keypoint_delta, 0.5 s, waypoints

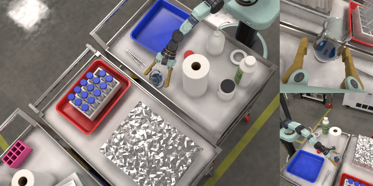R -124 1451 557, -48 56 -67, -81 0 58, 100. Camera 2311, -13 94 32, 99 14 0

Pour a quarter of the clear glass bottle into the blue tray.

R500500500452500534548500466
